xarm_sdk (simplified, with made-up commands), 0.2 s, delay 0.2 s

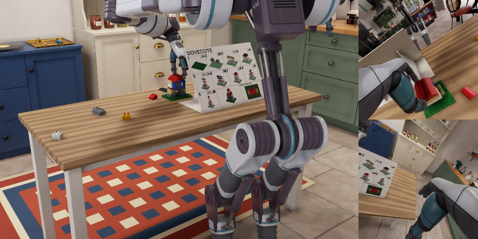R 406 -489 352, 0 0 -100, 100 0 0, 119, tips 21 -14 152, 30 130 154, 6 130 155. L 686 106 117, 0 -1 -100, 93 36 -1, 37, tips 23 -18 153, 22 -95 155, 9 -56 78. Base. Camera -1159 608 594, 90 -25 -35, -26 -97 0
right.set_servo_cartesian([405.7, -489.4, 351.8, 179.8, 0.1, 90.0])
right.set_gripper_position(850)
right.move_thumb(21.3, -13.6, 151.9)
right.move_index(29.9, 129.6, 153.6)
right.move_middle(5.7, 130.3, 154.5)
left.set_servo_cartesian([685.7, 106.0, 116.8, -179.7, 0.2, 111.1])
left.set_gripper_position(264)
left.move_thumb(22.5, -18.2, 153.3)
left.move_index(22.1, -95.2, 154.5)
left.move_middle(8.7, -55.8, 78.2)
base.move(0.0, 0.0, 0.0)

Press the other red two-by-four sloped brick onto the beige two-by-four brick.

right.set_servo_cartesian([405.5, -489.4, 351.9, 179.8, 0.1, 90.0])
left.set_servo_cartesian([685.0, 106.7, 112.8, -179.4, 0.4, 111.4])
left.set_gripper_position(153)
left.move_thumb(24.4, -51.2, 146.3)
left.move_index(26.5, -63.2, 146.6)
left.move_middle(8.7, -55.9, 78.1)
base.move(0.0, 0.1, 0.0)
